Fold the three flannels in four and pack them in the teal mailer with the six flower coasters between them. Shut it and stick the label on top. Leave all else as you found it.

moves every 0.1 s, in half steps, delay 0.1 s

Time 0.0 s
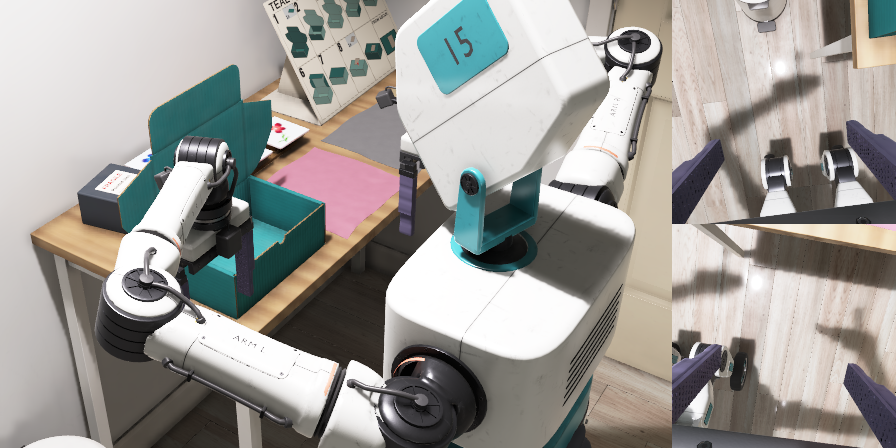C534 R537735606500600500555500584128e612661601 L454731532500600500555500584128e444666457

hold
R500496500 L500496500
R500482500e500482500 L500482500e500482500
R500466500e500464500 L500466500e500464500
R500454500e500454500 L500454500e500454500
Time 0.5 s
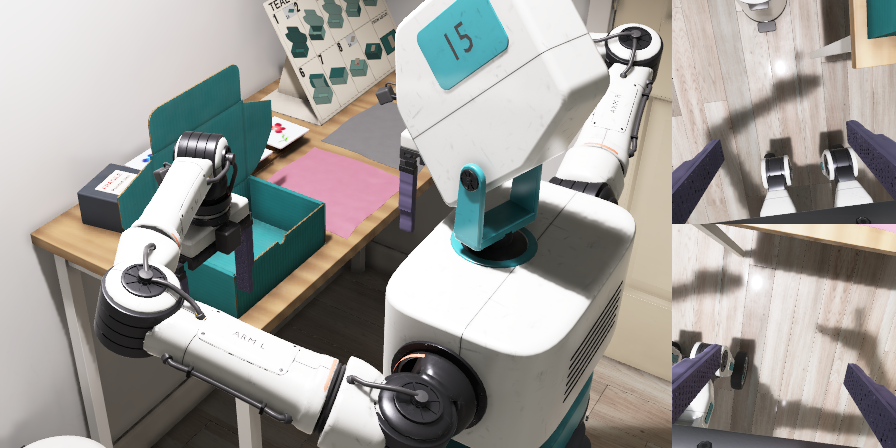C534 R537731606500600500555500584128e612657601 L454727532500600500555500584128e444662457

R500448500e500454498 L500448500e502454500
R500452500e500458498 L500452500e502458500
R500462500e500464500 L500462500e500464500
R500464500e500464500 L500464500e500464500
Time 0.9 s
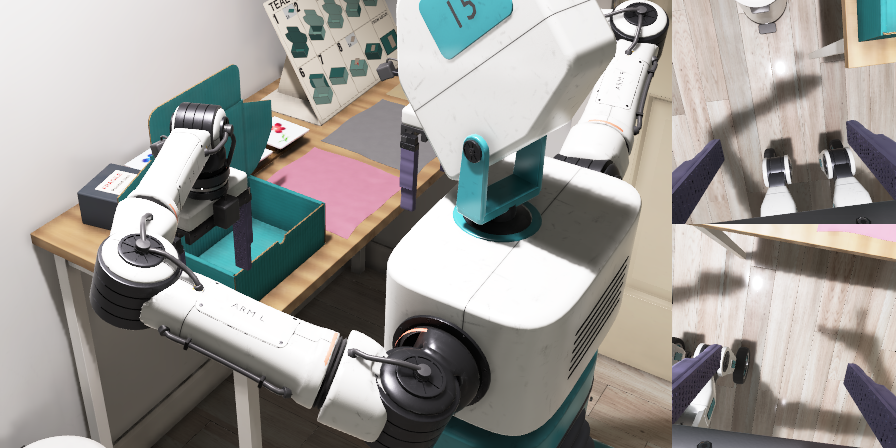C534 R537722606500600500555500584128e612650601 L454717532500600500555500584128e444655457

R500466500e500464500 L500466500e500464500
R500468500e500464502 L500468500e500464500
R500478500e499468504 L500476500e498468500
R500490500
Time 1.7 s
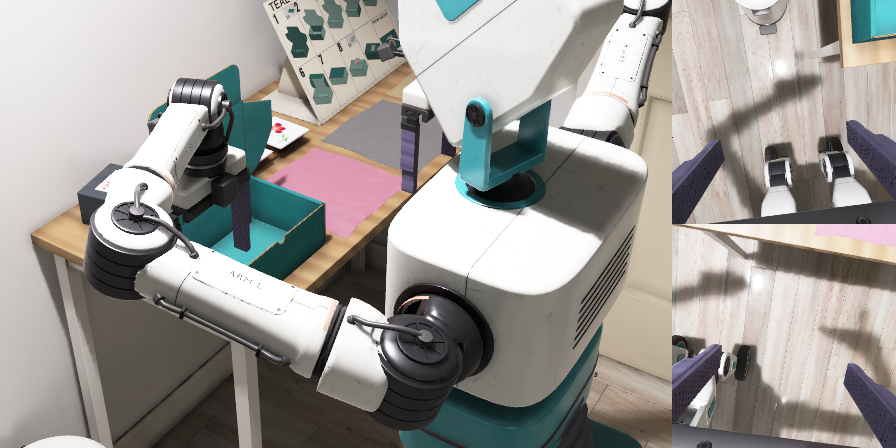C534 R537714606500600500555500584128e612640601 L454710532500600500555500584128e444645457

L511502478500500500490
R500500500 L523504454500500500474
L532506433
L538506423500500500460
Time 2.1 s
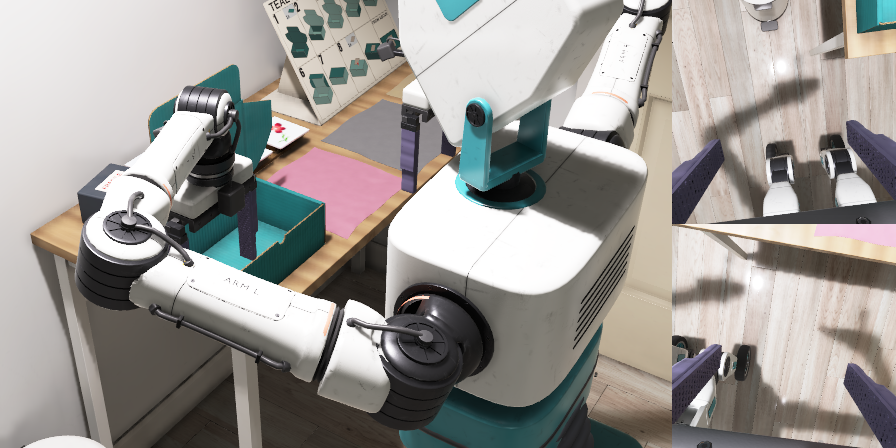C534 R537714606500600500555500584128e612640601 L457710525500600500555500584127e443645453

L542506417500500500470
L541508419499500498482
L535508430499500498500
L527506445e500496457
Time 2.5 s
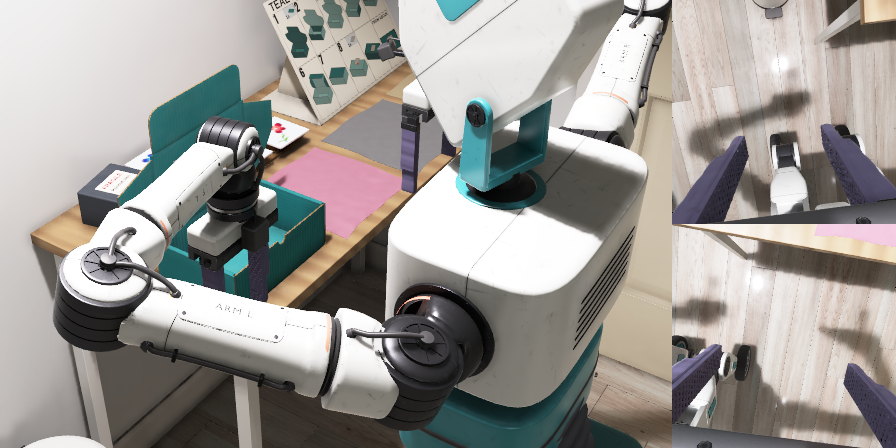C534 R537714606500600500555500584128e612640601 L467712506500600501555499584077e440645435

L515502469
hold
L500500500
hold
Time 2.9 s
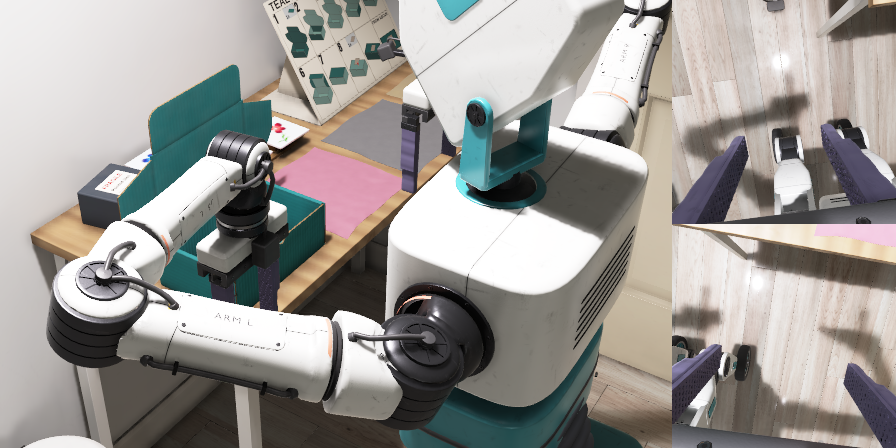C534 R537714606500600500555500584128e612640601 L469713502500600500555500584077e441645432

hold
hold
R502500500500504502500
R506502501498508501500
R508506500495510503500
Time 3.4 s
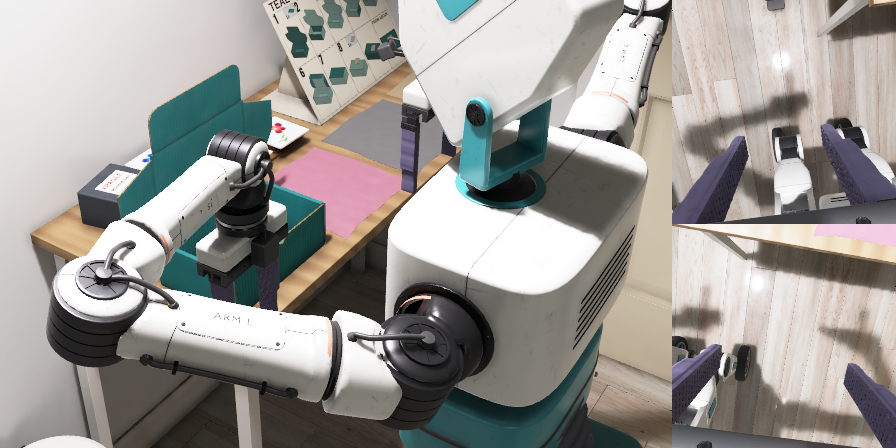C534 R537714606499600500556500583128e613641601 L469713502500600500555500584077e441645432

R508508500493512504500e519522498
R509510498493514504500
R508510494490516506500
R505514489488518506500
